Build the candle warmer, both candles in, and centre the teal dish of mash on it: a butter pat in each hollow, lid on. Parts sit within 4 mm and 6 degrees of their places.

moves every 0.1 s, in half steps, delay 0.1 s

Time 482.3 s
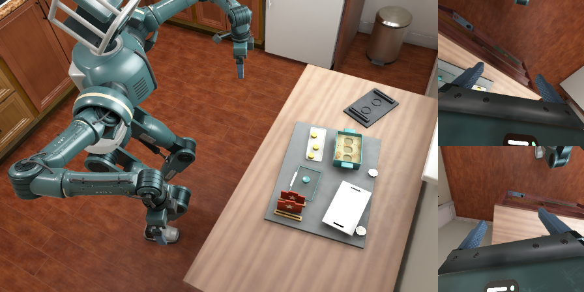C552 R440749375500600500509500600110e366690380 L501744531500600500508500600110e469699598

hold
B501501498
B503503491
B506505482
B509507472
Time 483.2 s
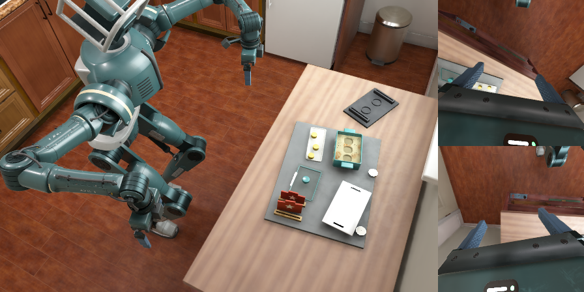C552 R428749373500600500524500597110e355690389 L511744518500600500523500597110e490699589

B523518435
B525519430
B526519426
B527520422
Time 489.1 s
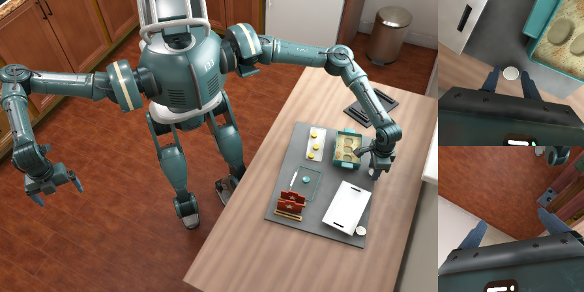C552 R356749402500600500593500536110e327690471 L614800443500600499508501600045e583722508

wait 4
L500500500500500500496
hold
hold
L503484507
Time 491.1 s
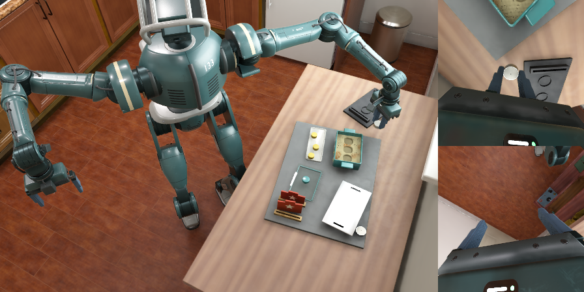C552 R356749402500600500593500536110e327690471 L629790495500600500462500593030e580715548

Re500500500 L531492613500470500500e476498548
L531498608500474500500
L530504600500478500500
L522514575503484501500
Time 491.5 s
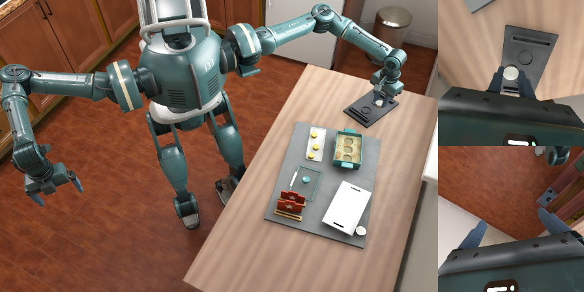C552 R356749402500600500593500536110e327690471 L636788519500600500443500582030e575714559

L514520544502490499500
L508518519
L502512506
hold
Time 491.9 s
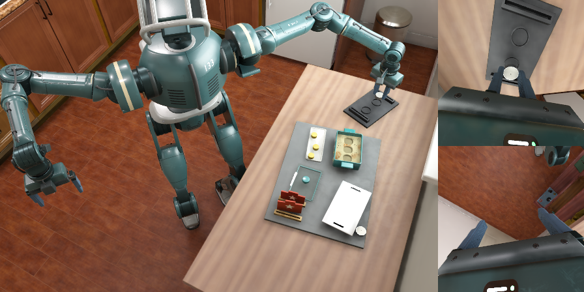C552 R356749402500600500593500536110e327690471 L639791530500600500436500577030e575714560

hold
hold
hold
hold
L498516501
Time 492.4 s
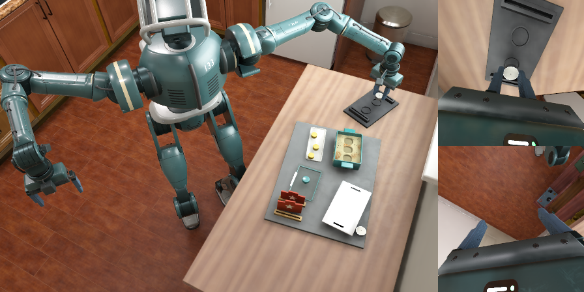C552 R356749402500600500593500536110e327690471 L639792530500600500436500577030e575714560

L499530503
L501530502
L500524500
L500518500
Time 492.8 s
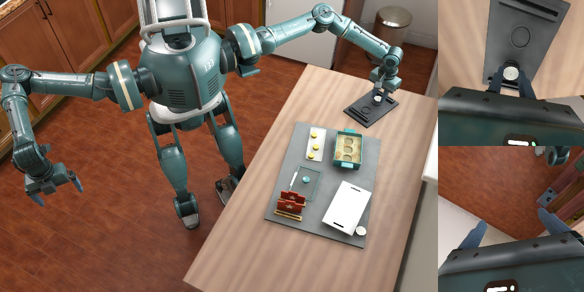C552 R356749402500600500593500536110e327690471 L639797531500600500436500577030e575715559

L500514500
L500510500
hold
hold
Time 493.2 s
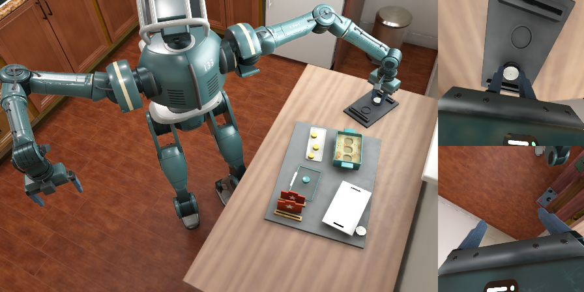C552 R356749402500600500593500536110e327690471 L639799531500600500436500577030e576715558

L502502499
hold
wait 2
L500500500
hold
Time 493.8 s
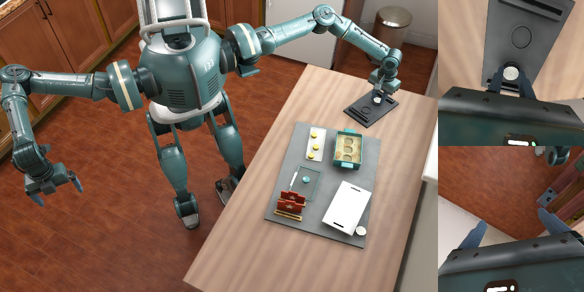C552 R356749402500600500593500536110e327690471 L639799531500600500436500577030e576715558

hold
hold
L500500500500500500514
hold
hold
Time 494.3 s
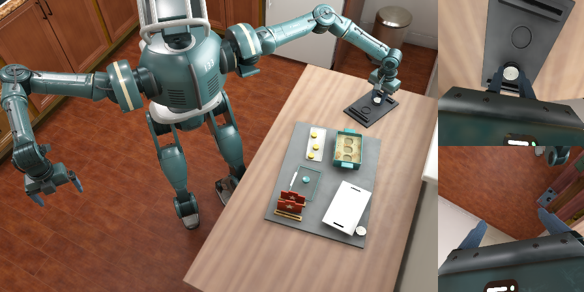C552 R356749402500600500593500536110e327690471 L639799531500600500436500577039e576715558

hold
hold
hold
L498486494500502500500
L492470481498508501500
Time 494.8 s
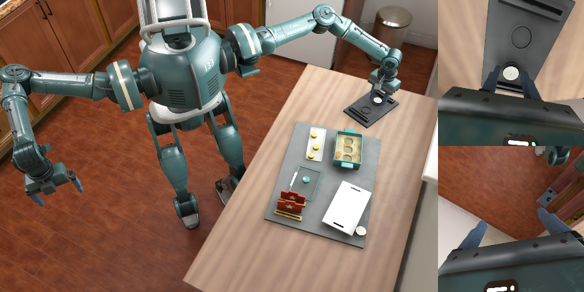C552 R356749402500600500593500536110e327690471 L639799530500600500436500577044e576715558

L481460454499528503500
L472460425498550505500
L468468410498562505500
L468476410498566505500
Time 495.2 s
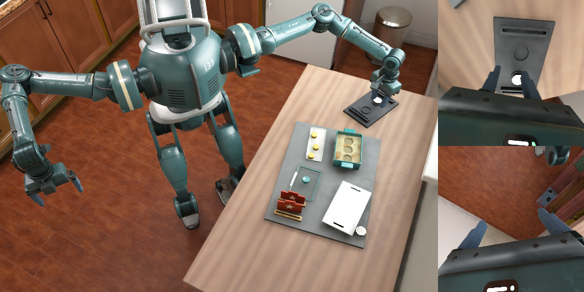C552 R356749402500600500593500536110e327690471 L634790516497600499464500593044e576714557

L468482416498568505500
L470484421499568507500
L472486425500568506500
L473488427500568506500
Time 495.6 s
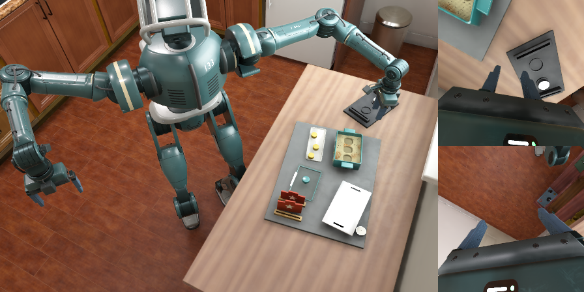C552 R356749402500600500593500536110e327690471 L628787501493600501508500600044e579715552

L472490431502568506500
L476492434502566506500
L476494434502566506500
L476494436504568505500
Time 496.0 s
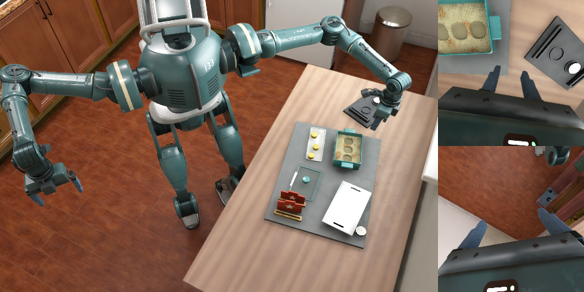C552 R356749402500600500593500536110e327690471 L622785486490599507555500583044e582716542

L477496438505568502500
L479496437505568502500e509498442
L480498439505566502500e506496441
L480498439505566502500e503496445
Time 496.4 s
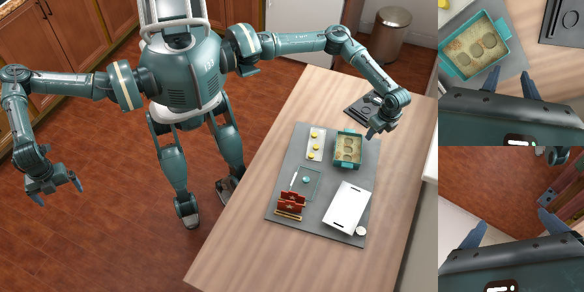C552 R356748402500600500593500536110e327690471 L617784471493598516592499540044e585717526

L480500439505568502500
L481498438507568501500
L481498438506568500500
L481500438506568498500
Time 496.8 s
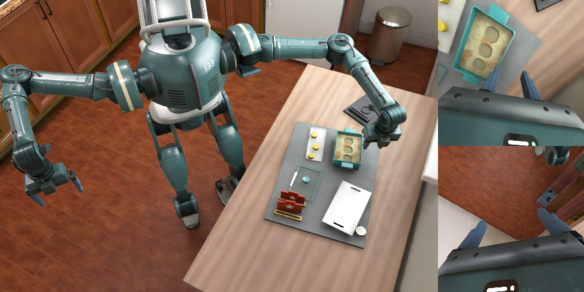C552 R356749402500600500593500537110e327690471 L613784459501598522600500497044e585717517

L483500438506566498500
L483500436506566498500
L483500436505568496500
L482500434505568496500
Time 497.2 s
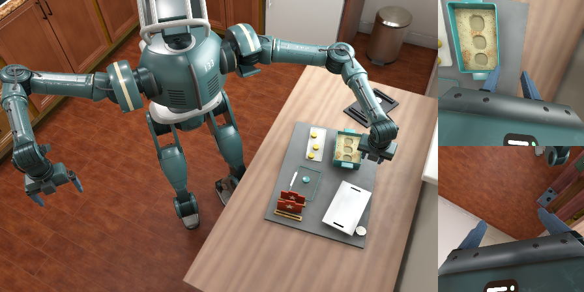C552 R356749402500600500593500536110e327690471 L609784445513597523586500449044e583717505

L481500432505568496500e487494458
L480500430504568494500e486492456
L481500428503568492500e486496460
L479502427501566493500e485500458
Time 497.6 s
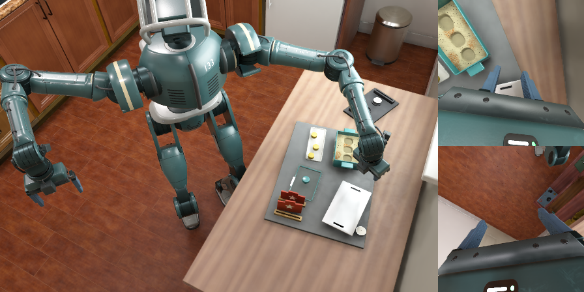C552 R356749402500600500593500536110e327690471 L605784429528595514544500410044e579717494

L479502422501566493500
L476502419500568494500
L474504415500568494500
L473502412500568494500
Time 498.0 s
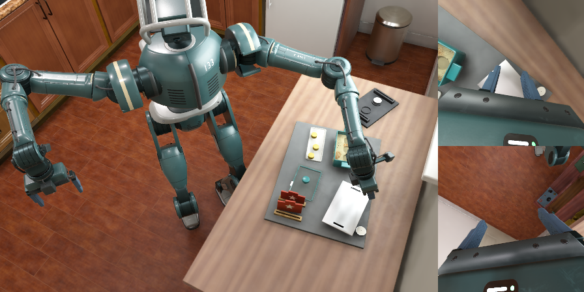C552 R356749402500600500593500536110e327690471 L599785411536593498495500400044e575717485

L470506404499568492500
L469512402497564493500
L471520417498554494500
L477526438497540497500
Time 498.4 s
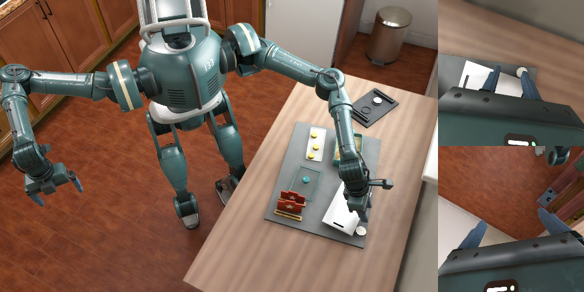C552 R356749402500600500593500536110e327690471 L594787393535592482455500411044e570720477

L488522466497522499500
L497516488
hold
L501504502
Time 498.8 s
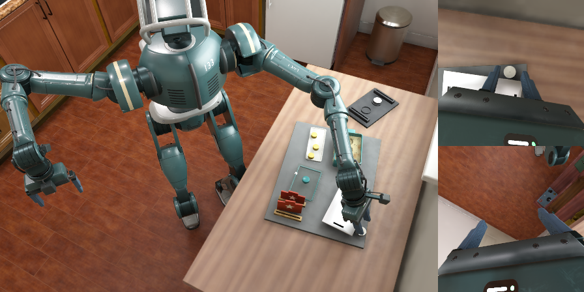C552 R356749402500600500593500536110e327690471 L591791387533591477442500418044e566723472

Le501494497
hold
hold
hold
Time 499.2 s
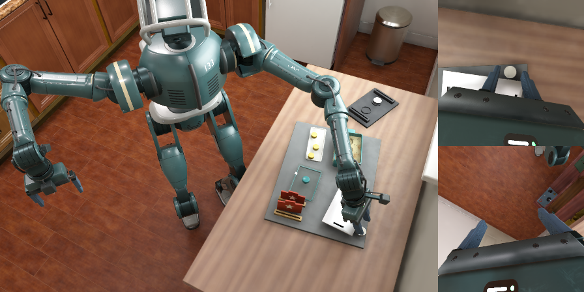C552 R356749402500600500593500537110e327690471 L591791387533591477443500418044e566722472

hold
L501516497
L502534495
L503542497
L502536499
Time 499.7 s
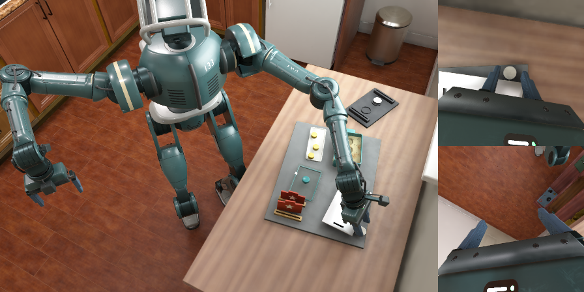C552 R356749402500600500593500536110e327690471 L592795387533591477443500418044e565724471

L500522500499500498500
hold
hold
hold
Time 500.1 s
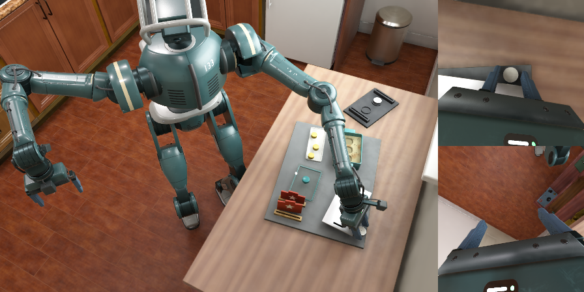C552 R356749402500600500593500536110e327690471 L592800386534591477443500418044e564727470

L500500500500500500483
hold
hold
hold
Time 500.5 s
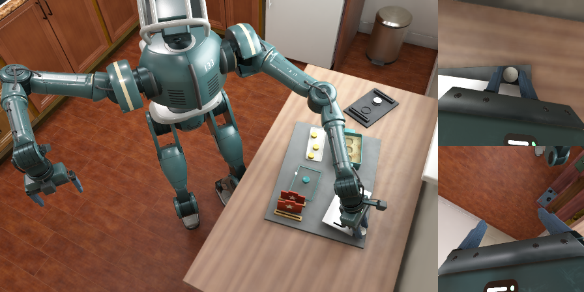C552 R356749402500600500593500536110e327690471 L592800386534591476443500418031e564727470

hold
L500500500500500500496
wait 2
L502498499
L504496498
L502496499
hold
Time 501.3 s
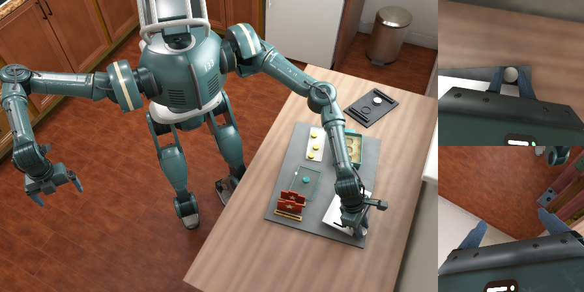C552 R356749402500600500593500536110e327690471 L592799386534591477443500418030e564727470

hold
L501482502
L502460504500498500500
L504440516500492500500
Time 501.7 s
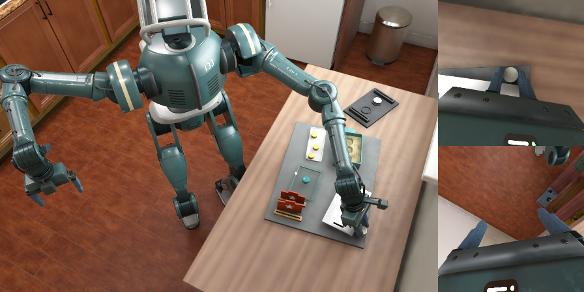C552 R356749402500600500593500536110e327690471 L592797386534591476443500418030e564726471

L509432533501486502500
L519440568501480502500e547456557
L526458597501476502500
L531480615500472500500
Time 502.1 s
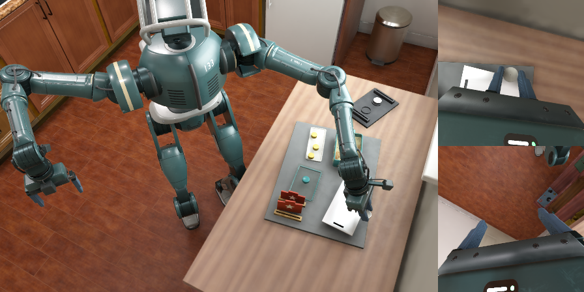C552 R356749402500600500593500536110e327690471 L595784397536591480453500412030e571718478

L533494618503470501500
L534502620503468501500
L532504621501466502500
L533504623500464500500
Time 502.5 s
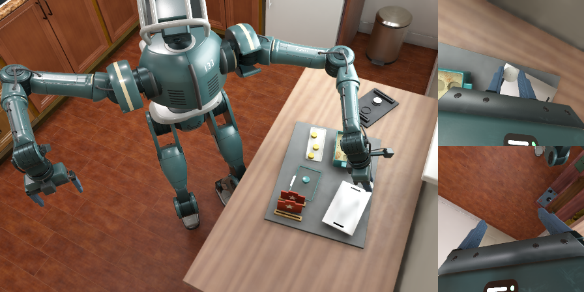C552 R356749402500600500593500536110e327690471 L602782422540591489474500404030e581715499

L532502621503464501500
L532502621503464501500e509496587
L531502619501464502500e503496587
L531502619500462500500e497500588
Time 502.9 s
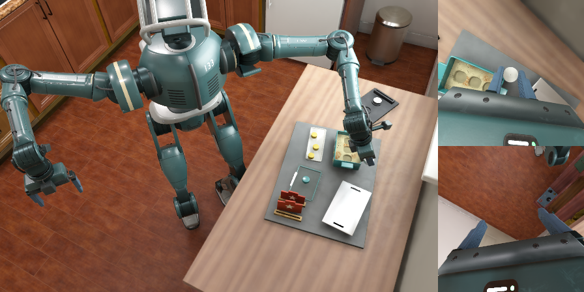C552 R356748402500600500593500536110e327690471 L609782448541591500500500400030e585715519

L529502620500462500500e492502587
L529502620500464500500
L532502621501466502500
L531502619503466501500
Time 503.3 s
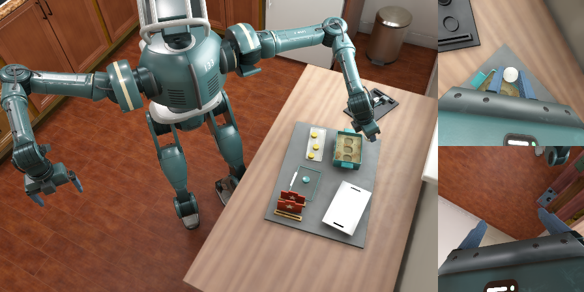C552 R356749402500600500593500536110e327690471 L616782477539591512530500405030e582715543

L528500618502466499500
L528500618500470500500
L528504618500472500500e464506571
L530512615500472500500e465508562
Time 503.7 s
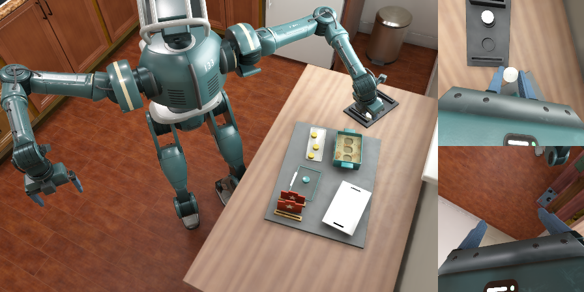C552 R356749402500600500593500537110e327690471 L622782500535591520549500413030e577715555

L528520607500476500500e467506552
L520534580500482500500
L511544547500488500500
L506536519502494499500
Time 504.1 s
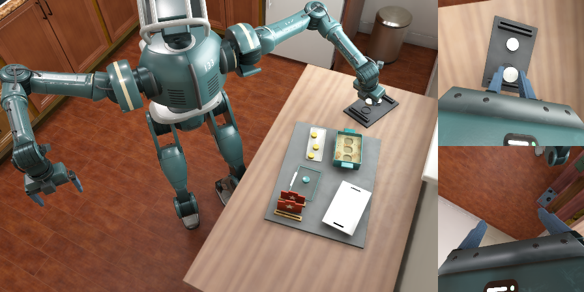C552 R356748402500600500593500536110e327690471 L627787520532591525563500422030e571717566

L502520504
hold
L499502498
hold
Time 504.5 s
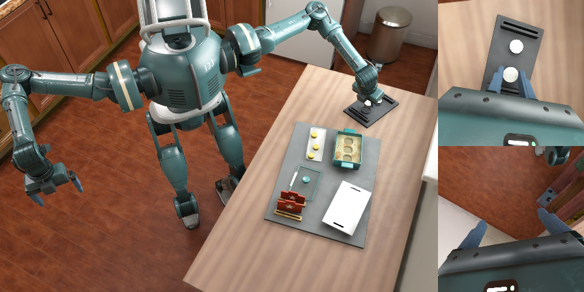C552 R356749402500600500593500536110e327690471 L627791521532591526564500423030e571716566

hold
hold
L499514498
L499528498
L499530498
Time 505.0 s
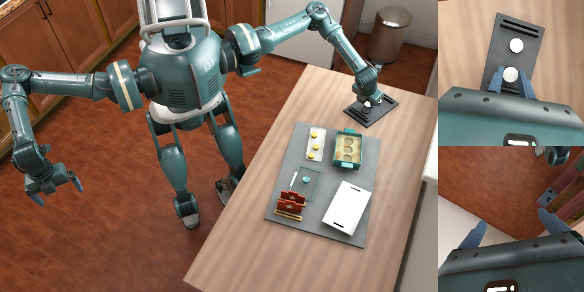C552 R356749402500600500593500536110e327690471 L627794521531591526564500423030e571716565

L500524500
L500518500
L500514500
L500508500
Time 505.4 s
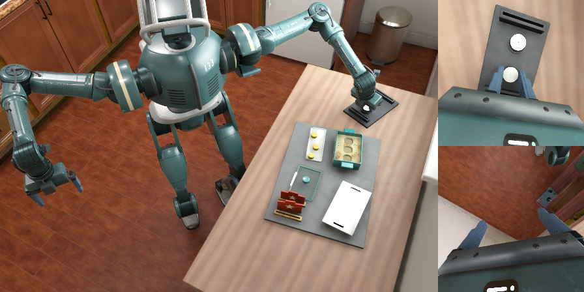C552 R356749402500600500593500536110e327690471 L627799521531591526564500423030e573716563

hold
hold
L500502500
hold
hold
hold
L500500500
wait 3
L500500500500500500515
hold
hold
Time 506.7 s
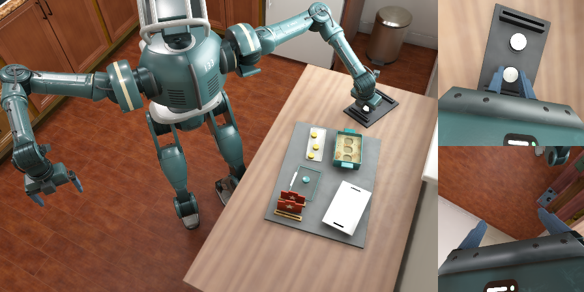C552 R356749402500600500593500536110e327690471 L627799521531591526564500423036e573716563

hold
hold
hold
L495482493
L487464484498502501500
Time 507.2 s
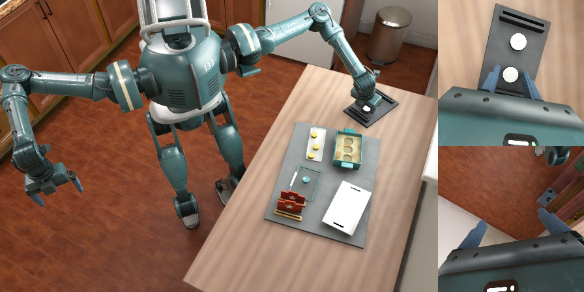C552 R356749402500600500593500536110e327690471 L627798521531591526564500423045e573716563

L465458456497506503500
L443460428496512506500
L429464410496518506500
L424470403497520508500
